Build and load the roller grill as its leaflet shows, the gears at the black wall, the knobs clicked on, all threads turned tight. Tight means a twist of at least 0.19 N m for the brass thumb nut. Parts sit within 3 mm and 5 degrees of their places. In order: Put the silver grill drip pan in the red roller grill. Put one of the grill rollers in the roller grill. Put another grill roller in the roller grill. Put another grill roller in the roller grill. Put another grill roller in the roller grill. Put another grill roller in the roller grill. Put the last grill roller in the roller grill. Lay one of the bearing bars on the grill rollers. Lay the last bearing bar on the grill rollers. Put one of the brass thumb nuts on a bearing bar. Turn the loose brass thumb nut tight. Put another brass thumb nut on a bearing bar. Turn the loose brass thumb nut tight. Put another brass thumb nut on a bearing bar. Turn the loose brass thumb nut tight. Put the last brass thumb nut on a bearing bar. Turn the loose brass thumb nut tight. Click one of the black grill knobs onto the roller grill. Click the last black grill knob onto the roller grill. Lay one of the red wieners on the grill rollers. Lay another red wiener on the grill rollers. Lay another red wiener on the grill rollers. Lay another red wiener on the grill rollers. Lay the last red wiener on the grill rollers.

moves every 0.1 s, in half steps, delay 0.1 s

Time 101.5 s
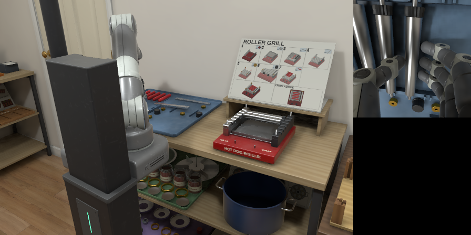C523 R435649646493599490556512582025t500475676i530524678m500524678r470524678e446537564

hold
R498500498t500497500
hold
Rt500497501
hold
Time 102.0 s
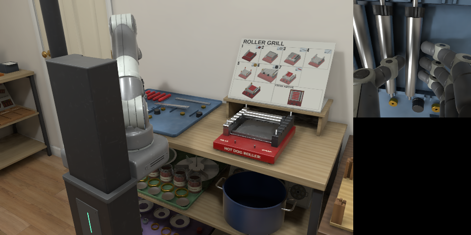C523 R435649646493599490556512582026t500475675i530524678m500524678r470524678e446537564

hold
Rt500503501i500495500m500494500r500495500
hold
Rt500504501i500495500m500494500r500495500
Rt500501500i500499500m500499500r500499500
Rt500510496i500495498m500495498r500496498
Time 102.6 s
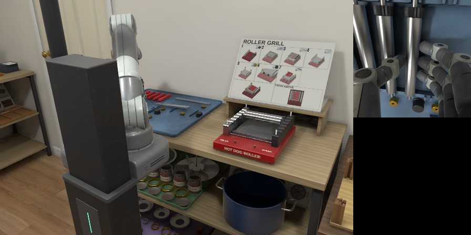C523 R435649646493599490556512582021t500476676i530521679m500520679r470521678e446537564

Rt500519492i500490496m500490496r500491497
Rt500525488i500487494m500486494r500487495
Rt500524489i500487495
Ri500487495m500486494
Rm500486495r500487496
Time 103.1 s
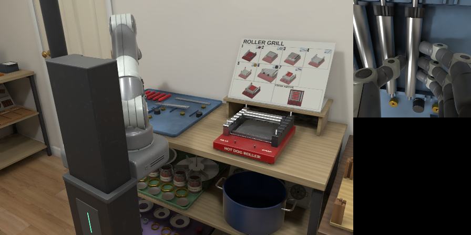C523 R435649646493599490556512582018t500478675i530520678m500520678r470520678e446537564

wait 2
R502482500
R504466499500502500500
R516456490500510500500
R534458478497520503500
R562462464495536503500
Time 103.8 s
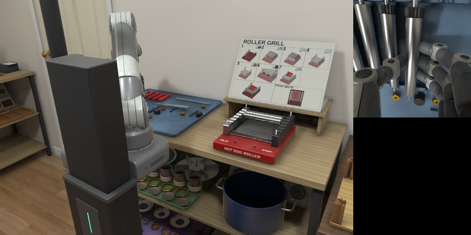C523 R437642644493599490560512579018t500478675i530520678m500520678r470520678e448533560

R584466451493548504500
R595468439493556506500e533456452
R605470435493562508500e534456448
R609472434494564509500
R607474434494562509500
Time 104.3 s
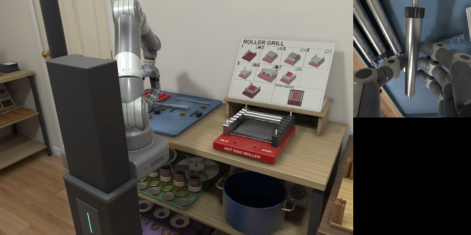C523 R458634631483598491587519545018t500478675i530520678m500520678r470520678e455523550

R604476433494562509500
R602476433496560509500
R605478435498560509500
R605478435498562509500
R604480433500562510500
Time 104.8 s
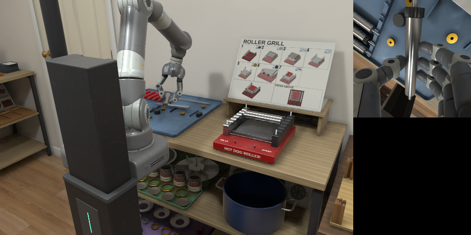C523 R486628612471596502595529488018t500478675i530520678m500520678r470520678e464514535

R604480433502562510500
R606480430502564508500
R606482430502562508500
R606484430504562507500
R606484430506564507500
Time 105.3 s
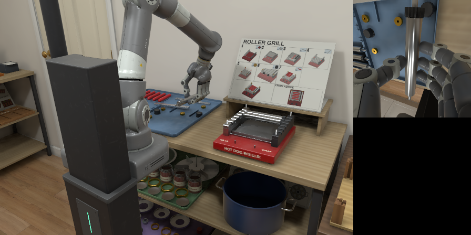C523 R515622593470593522568537437018t500478675i530520678m500520678r470520678e470509522

R604486431508564507500
R604488431507564505500
R604490431507564503500
R602492431509564502500
R598496434510562500500e509500492
